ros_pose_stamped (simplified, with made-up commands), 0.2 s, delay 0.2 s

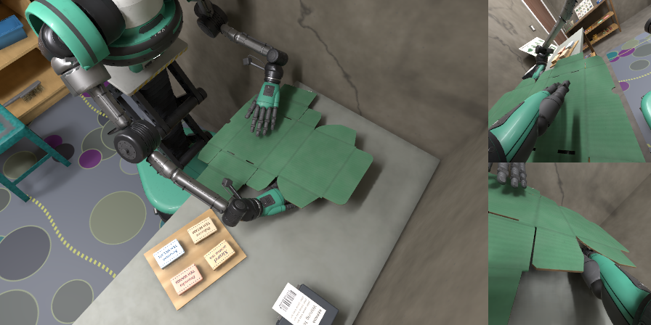R 614 -80 771, 13 28 -95, 40 86 31, 28, tips 55 104 74, 26 141 100, 4 153 102, -18 145 97, -40 121 87. L 383 150 806, 7 -18 -98, -37 91 -20, 30, tips 55 -104 74, 27 -144 97, 4 -153 102, -18 -145 97, -40 -122 87. Base. Camera 751 -452 1755, -28 38 -88, 80 60 1
right_pose: {position: {x: 0.6135, y: -0.0801, z: 0.7714}, orientation: {x: 0.213, y: 0.964, z: 0.154, w: 0.033}}
right_gripper: {position: 0.0283}
right_thumb: {thumb_x: 0.0554, thumb_y: 0.1038, thumb_z: 0.0742}
right_index: {index_x: 0.0262, index_y: 0.1407, index_z: 0.1005}
right_middle: {middle_x: 0.0043, middle_y: 0.1534, middle_z: 0.1019}
right_ring: {ring_x: -0.0176, ring_y: 0.1451, ring_z: 0.0974}
right_little: {little_x: -0.0399, little_y: 0.1213, little_z: 0.0874}
left_pose: {position: {x: 0.3827, y: 0.1503, z: 0.8058}, orientation: {x: -0.192, y: 0.976, z: -0.097, w: 0.016}}
left_gripper: {position: 0.0297}
left_thumb: {thumb_x: 0.0554, thumb_y: -0.1037, thumb_z: 0.0744}
left_index: {index_x: 0.0269, index_y: -0.1437, index_z: 0.0967}
left_middle: {middle_x: 0.0042, middle_y: -0.1531, middle_z: 0.1020}
left_ring: {ring_x: -0.0175, ring_y: -0.1450, ring_z: 0.0972}
left_little: {little_x: -0.0399, little_y: -0.1218, little_z: 0.0868}
base: {forward: 0.0000, left: 0.0000, turn_left: 0.000}

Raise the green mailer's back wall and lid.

right_pose: {position: {x: 0.6137, y: -0.0798, z: 0.7719}, orientation: {x: 0.213, y: 0.964, z: 0.154, w: 0.033}}
right_thumb: {thumb_x: 0.0557, thumb_y: 0.1036, thumb_z: 0.0749}
right_index: {index_x: 0.0269, index_y: 0.1431, index_z: 0.0973}
right_middle: {middle_x: 0.0048, middle_y: 0.1536, middle_z: 0.1017}
right_ring: {ring_x: -0.0178, ring_y: 0.1446, ring_z: 0.0969}
right_little: {little_x: -0.0401, little_y: 0.1235, little_z: 0.0847}
left_pose: {position: {x: 0.4084, y: 0.1424, z: 0.7653}, orientation: {x: -0.167, y: 0.979, z: -0.116, w: 0.018}}
left_gripper: {position: 0.0293}
left_thumb: {thumb_x: 0.0553, thumb_y: -0.1036, thumb_z: 0.0746}
left_index: {index_x: 0.0272, index_y: -0.1432, index_z: 0.0971}
left_middle: {middle_x: 0.0041, middle_y: -0.1531, middle_z: 0.1024}
left_ring: {ring_x: -0.0175, ring_y: -0.1444, ring_z: 0.0980}
left_little: {little_x: -0.0406, little_y: -0.1241, little_z: 0.0835}
base: {forward: 0.0000, left: 0.0001, turn_left: 0.000}
